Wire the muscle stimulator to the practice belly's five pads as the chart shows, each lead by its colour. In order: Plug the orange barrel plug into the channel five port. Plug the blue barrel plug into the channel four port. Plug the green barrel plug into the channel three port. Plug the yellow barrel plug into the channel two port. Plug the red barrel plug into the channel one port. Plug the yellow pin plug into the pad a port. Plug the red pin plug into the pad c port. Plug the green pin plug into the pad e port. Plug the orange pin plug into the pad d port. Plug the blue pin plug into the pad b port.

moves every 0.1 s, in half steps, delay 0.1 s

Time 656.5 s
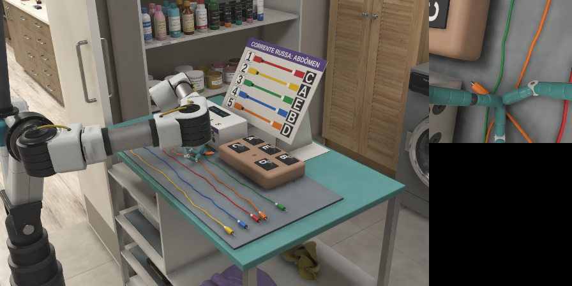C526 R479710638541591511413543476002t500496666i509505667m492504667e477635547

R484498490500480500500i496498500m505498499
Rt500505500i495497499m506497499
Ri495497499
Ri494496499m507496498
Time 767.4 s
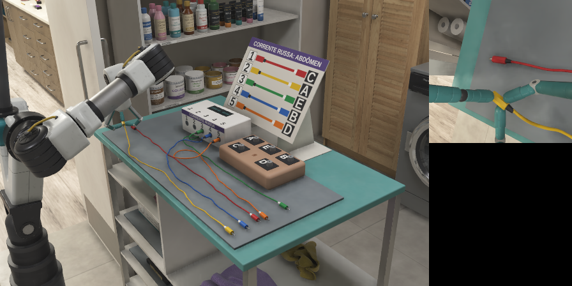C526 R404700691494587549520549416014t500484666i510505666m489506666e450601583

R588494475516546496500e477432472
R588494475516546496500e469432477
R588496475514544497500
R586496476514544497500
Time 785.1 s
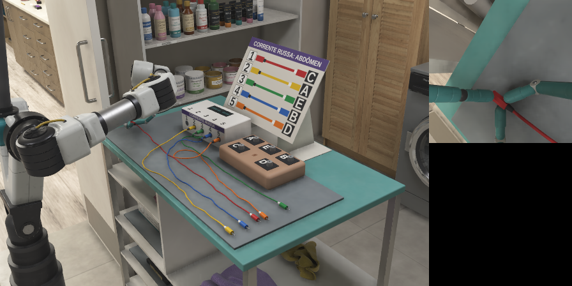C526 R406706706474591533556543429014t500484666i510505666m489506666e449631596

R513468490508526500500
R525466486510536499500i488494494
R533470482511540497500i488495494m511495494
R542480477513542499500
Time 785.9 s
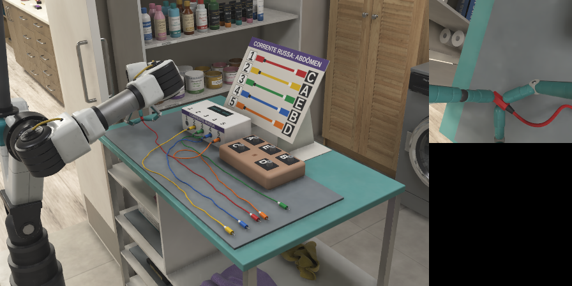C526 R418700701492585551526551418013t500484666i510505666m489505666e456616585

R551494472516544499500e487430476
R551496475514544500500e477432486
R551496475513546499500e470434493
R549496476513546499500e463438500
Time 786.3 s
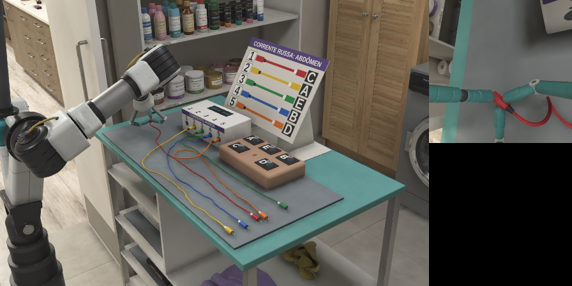C526 R429699697507580559505559419013t500484666i510505666m489505666e454604580

R549498476511546497500
R551498475513546499500m512496494
R551496475513546499500
R551494475514546497500
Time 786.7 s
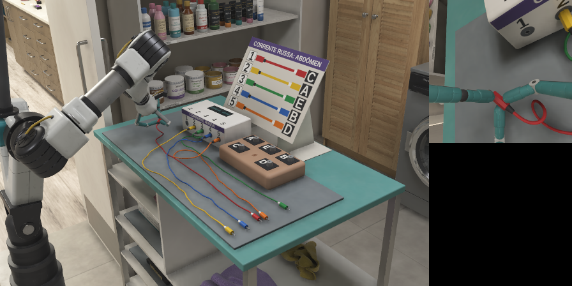C526 R439699693523576561485564425013t500484666i510505666m489505666e448594580

R552494476514546497500
R554496477514548497500e479490516
R551498480514546497500e480496520
R545504489514546497500
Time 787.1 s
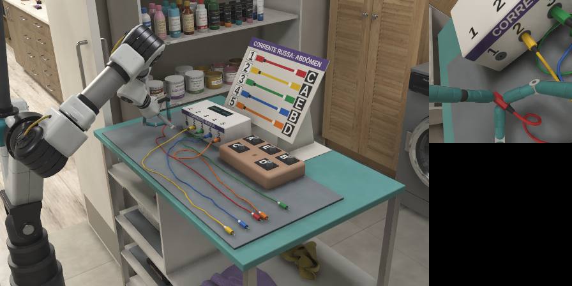C526 R449698689539571559467570437013t500484666i510505666m489505666e445590581

R540512497514544497500
R534526508511542497500e494548545
R530532516511538497500e504562544
R523530520507528499500t500509495i488494494m512494494e507562538
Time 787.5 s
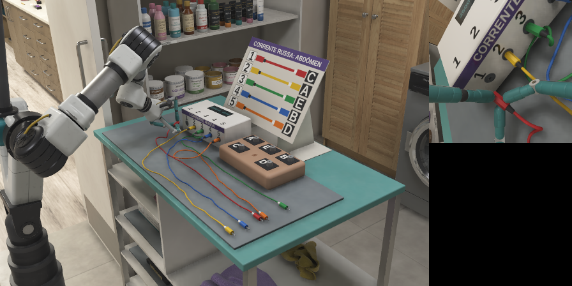C526 R457701689555566551453575454013t500485666i510505666m489505666e442595587

R518522518504518499500
R514512514
R508506508
R503502506501500499500
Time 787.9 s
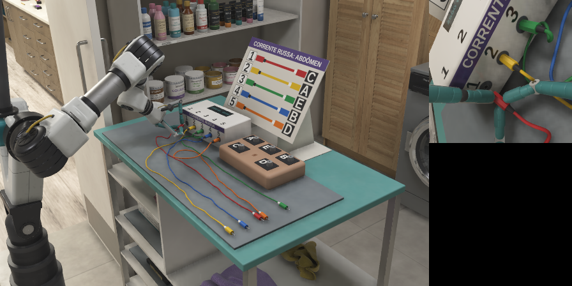C526 R461704691559565548450576459013t500485666i510505666m489505666e443601591

hold
R499500501
hold
hold
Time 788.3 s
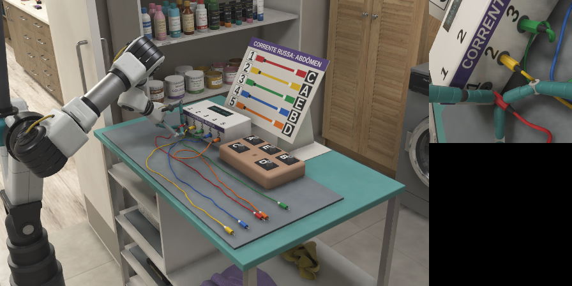C526 R461704691559564548450576459013t500485666i510505666m489505666e442601591

hold
R501500504
R503500506
R506500506
R506498506
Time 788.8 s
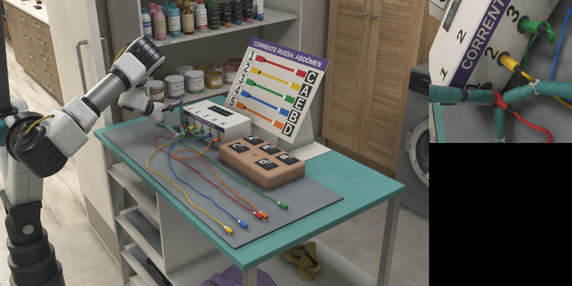C526 R461704691559564548450576459013t500485666i510505666m489505666e443601591

R507498507
R507498507
hold
hold
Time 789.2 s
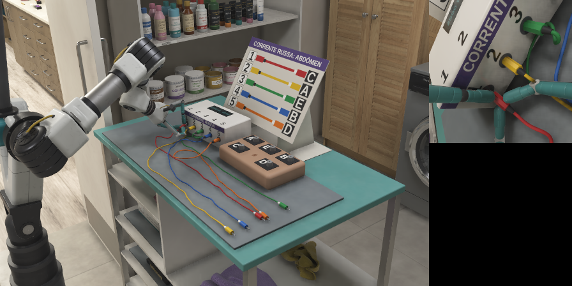C526 R462704692559564548450576459012t500486666i510505666m489505666e443602591

hold
hold
R503498503506500494500
R504496504510500487500e501514507
R503492503516500482500e504522510
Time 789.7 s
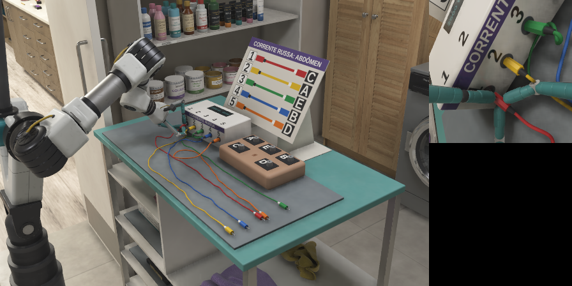C526 R463704692560564549450577460012t500486665i510506666m489505666e443602591

R503490503517500477500e503524511
R503488503520500475500e507532510
R501486504521500473500
R503486506523500475500t500504499i487494494m514494493e504536516
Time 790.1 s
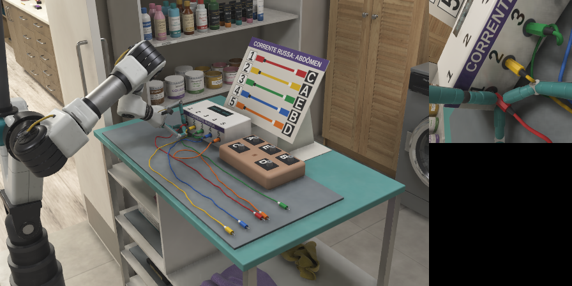C526 R463702693567551554461586468007t500492662i510504666m489504666e443606593

R504486507520498477500i487494494
R508486508514498483500
R511490508i486493493
R513490510
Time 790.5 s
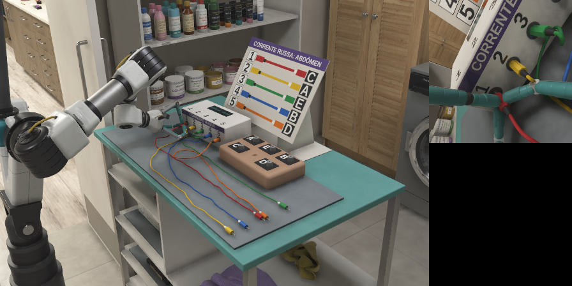C526 R463701693571538559470592476007t500493662i510505666m489504666e443609595

R510492507
R504492504
R501494501
Rm515494493
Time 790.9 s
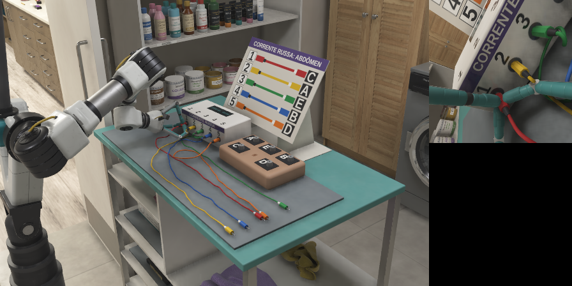C526 R464700694572536559472593477007t500493662i510505666m489504666e443610596

hold
R501494501t500503499
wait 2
Rt500502500i487494494m513495494
Rt500497502i494498497m507499497
Rt500493504i501502500m500503500
Rt500491504i504504500m497504500
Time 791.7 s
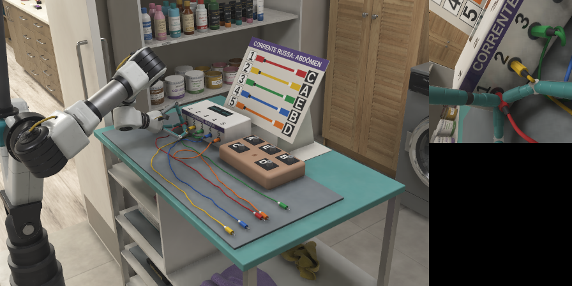C526 R464700694572536559472593477008t500492664i510504667m489504667e443610596

Ri504504501m497504500
Ri503502501m497503500
Ri502501501m499501500
R499502501
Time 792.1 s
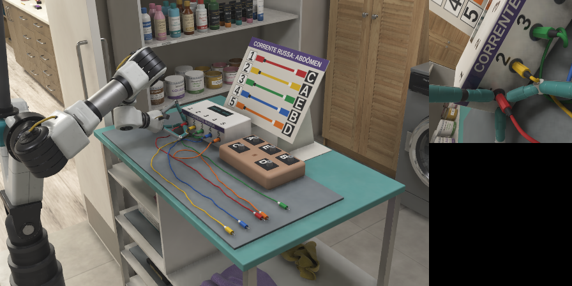C526 R464700694572536559472593477020t500484667i514509667m485509667e443610596

R497504500
R492506497i501500501
R490506496i501500501
Ri501500501
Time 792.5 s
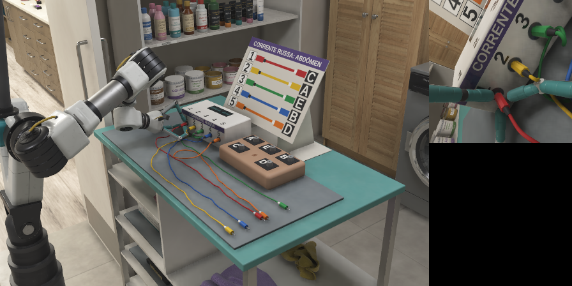C526 R464701694572536559472593477020t500484667i514508668m486508667e443610596

hold
hold
hold
R499500499506498492500t500505500i495498500m504498500
R499500496510498487500
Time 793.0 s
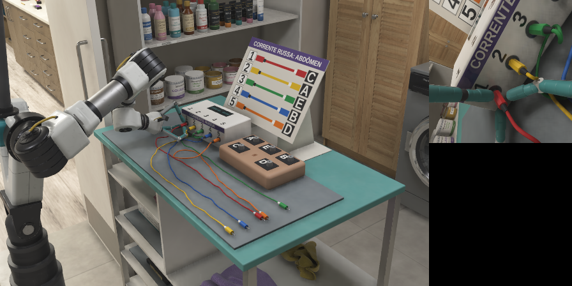C526 R463701693572536559472593477020t500484667i514508668m486508667e443611596

R497500497510498487500t500505500i495498500m504498500
Rt500499500i495498500m504497500
R499496501497500503500t500504498i496498498m504497498
R504492504492502511500t500512493i487493492m512493492
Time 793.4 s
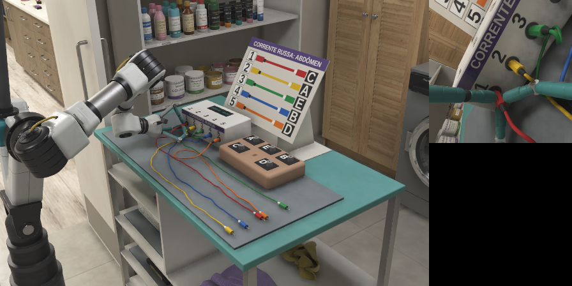C526 R463701693573530561477595481010t500487668i509504668m489505668e442612597

R508490508t500519488i480490486m520489486
R511492511496502507500t500519487i479488484m522488484e503492494
R516496516m521487485
R521498518t500517490m521487486
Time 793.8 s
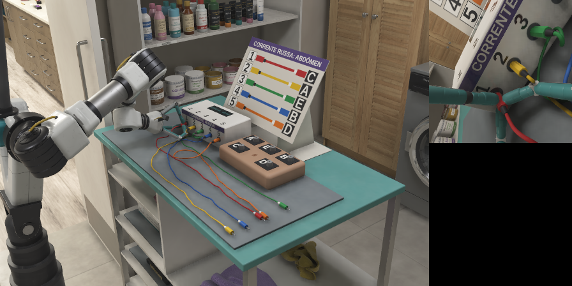C526 R464700694572536559472593478007t500491665i508506666m491507666e442610596

R521500518t500516490
R517500514i479487487
R504500504
R496500499
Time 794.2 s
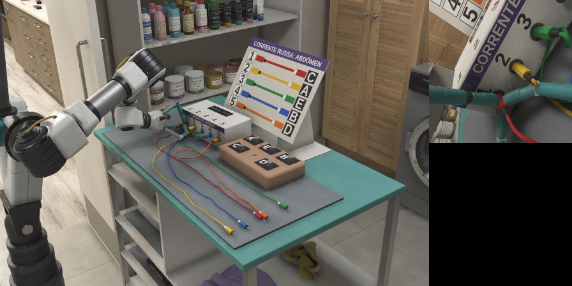C526 R465700694573536559472593478007t500492664i508506665m491507666e442611596

R494500497
hold
R496498499
hold
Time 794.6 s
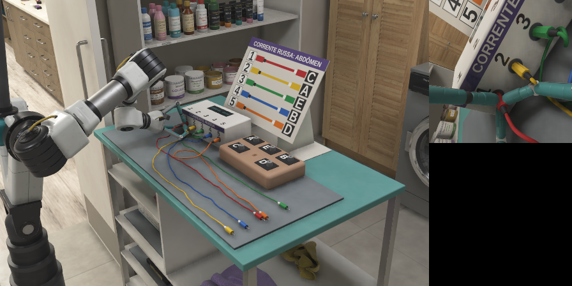C526 R465700694573536559472593478007t500491665i508505666m491507666e442611596

hold
Rt500514491i482489487m518488487
Rt500504496i492495494m508494494
Rt500492501i505503500m496501500
Rt500489503i510506502m491504502
Rt500488504i511507502m491505502
Rt500494502i509505502
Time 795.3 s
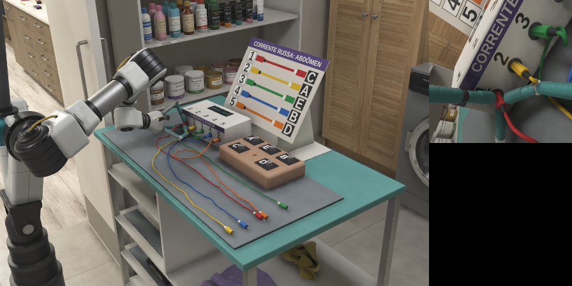C526 R465701694573536559472593478017t500484666i512507666m487507666e443611596

Rt500499500i506503501m498501500
Ri504502501
R499498499m501500500
R496498496
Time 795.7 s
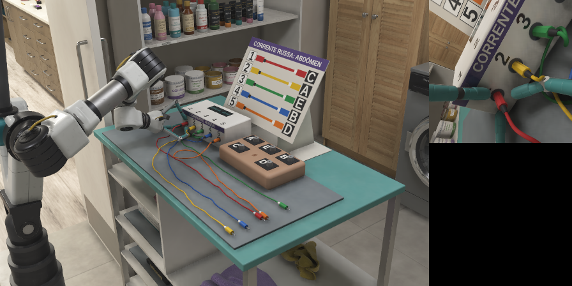C526 R465700694573536559472593478031t500479668i520511667m481511668e442610596

R489496492
R479490484i501500501
R470478473500500500500
R465464462500502500500i499500500e494462486
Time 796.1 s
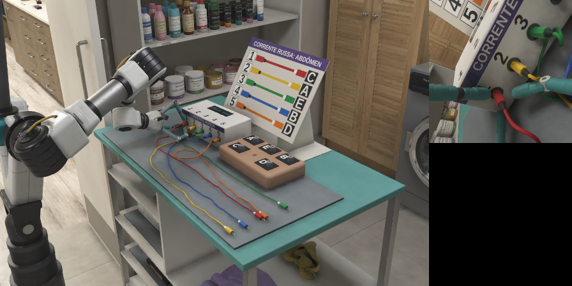C526 R463700693572536559472593478031t500479668i521512668m482511668e442610596

R470456445501508504500i498499500
R484462422500516508500i497499499
R501474400501526513500
R517488381503532517500e535478450
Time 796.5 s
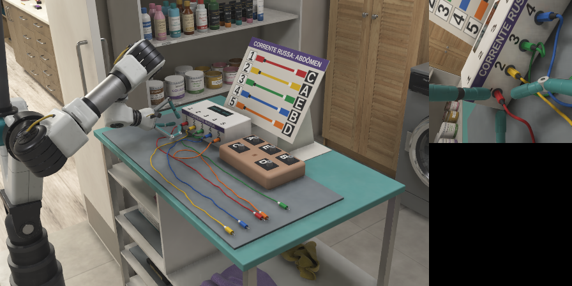C526 R459694680575539554467592480029t500479668i518511668m482511668e444602591

R525496373503536520500e538484448
R530500368503538520500e541484442
R533502368503540520500
R533500368503540520500
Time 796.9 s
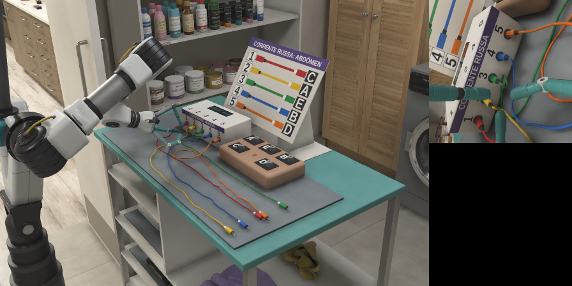C526 R464694661579545541455589489029t500479668i518511667m482511668e449600584

R533502368501540521500e549496425
R533502368501538521500e547494419
R534502370501538521500e545494412
R533502368503540520500e547496405
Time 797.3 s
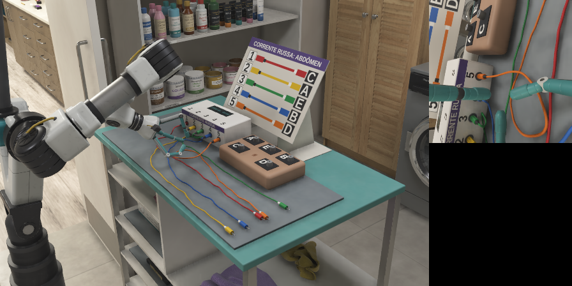C526 R470695638580554524444583501029t500479668i518511667m482511668e457598571

R534502370503540520500e544498400
R534500367503540520500
R535500368501540521500
R534502367501540521500e534508376
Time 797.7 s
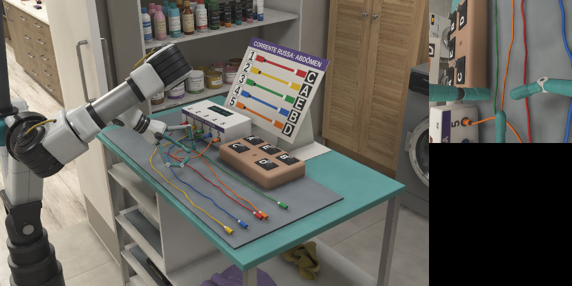C526 R476696615577563508436575516029t500479668i518511667m482511668e464597555

R535502368501538521500e527510368
R535502368501538521500e520512361
R535500368503538520500e513518357
R537502367501540521500e507524349
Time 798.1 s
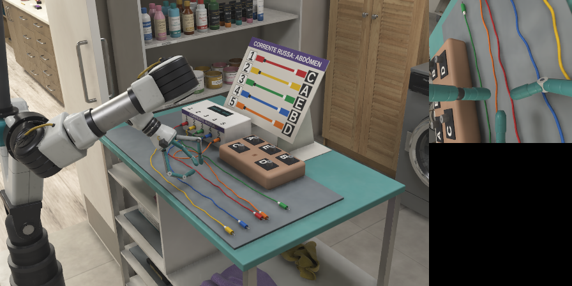C526 R482698592569573493433567532029t500479668i518511667m482511668e469598533

R537502367501540521500e497530350
R537502367501538521500e493552343
R537502367503538520500e486568339
R537502367501538518500
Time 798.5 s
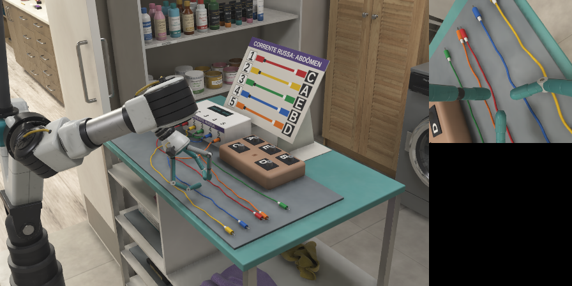C526 R489699566554581479434557549029t500479668i518511667m482511668e469606501

R538502366501538518500
R537502367501538518500
R535506371503538520500
R533512380501536518500
